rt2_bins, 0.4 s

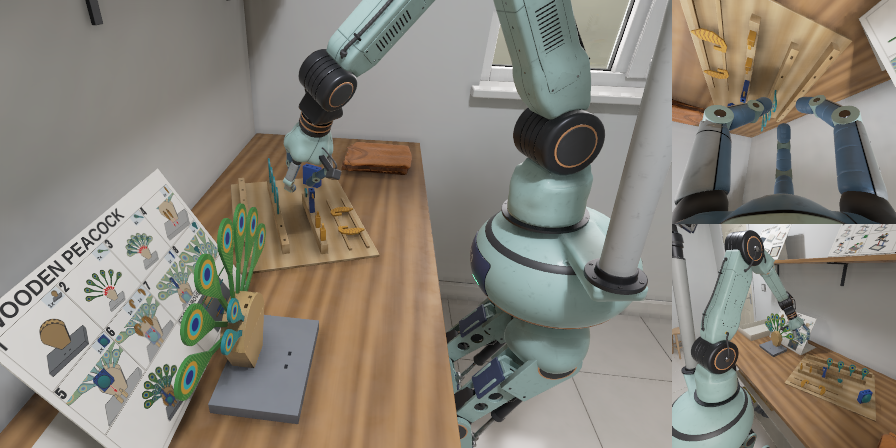R 474 19 214, 29 -35 -89, 95 23 21, 32, tips 0 -24 146, 21 12 147, -21 12 147. Base. Camera 312 805 595, 9 -85 -52, -99 -11 2

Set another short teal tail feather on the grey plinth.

0 174 53 103 173 169 151 197 128 128 128 128 128 128 128 128 128 128 128 128
